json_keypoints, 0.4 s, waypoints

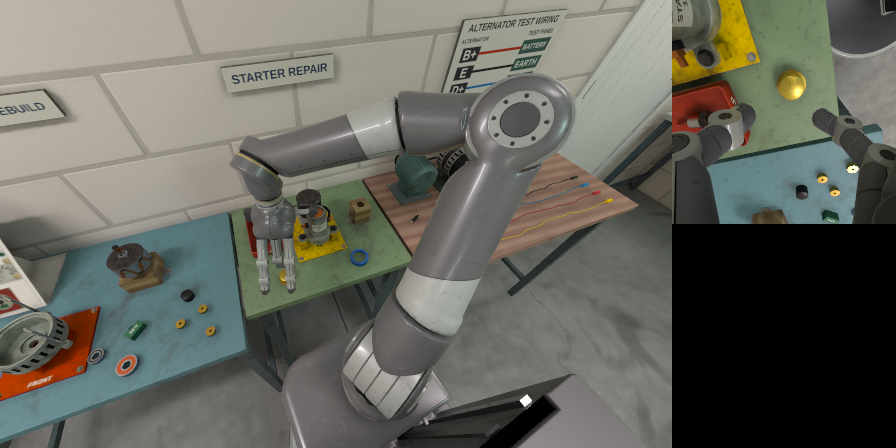R 429 68 147, 0 -1 -100, -91 41 0, 55, tips 0 -40 176, 30 124 158, 0 38 178, -30 124 157. Camera 9 122 721, 58 -29 -76, -45 -89 0
{"arm": {"points": [428.9, 69.7, 267.5, 463.0, 53.1, 147.6, 394.7, 83.9, 147.4], "thumb": [0.0, -40.0, 176.1], "index": [30.3, 123.8, 157.8], "middle": [0.0, 38.2, 177.6], "ring": [-30.3, 124.0, 157.2]}}

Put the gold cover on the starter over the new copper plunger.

{"arm": {"points": [421.3, 82.1, 193.4, 458.7, 74.4, 73.5, 384.8, 89.6, 73.2], "thumb": [0.0, -40.5, 176.1], "index": [30.3, 125.8, 155.8], "middle": [0.0, 37.7, 177.5], "ring": [-30.3, 124.2, 156.8]}}
